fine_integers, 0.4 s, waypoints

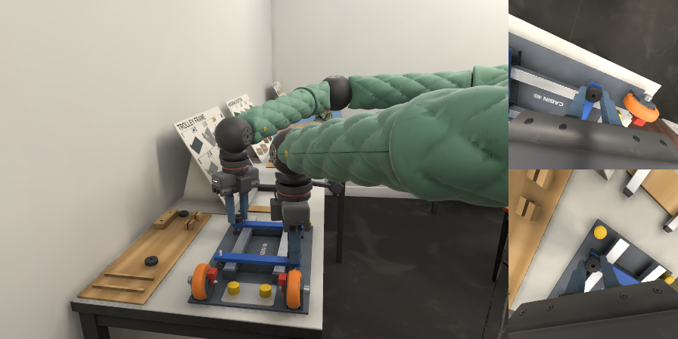R 852 75 852, 0 0 -100, -68 -73 0, 27. L 698 234 853, 0 0 -100, -18 98 0, 26. Base. Camera 645 860 1218, 19 -94 -29, -98 -19 -3
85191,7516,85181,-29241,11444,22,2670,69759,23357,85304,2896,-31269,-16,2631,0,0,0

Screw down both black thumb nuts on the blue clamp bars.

85215,7445,85253,-21101,23263,7,0,69719,23384,85340,-11368,-29274,21,0,5,-5,-9
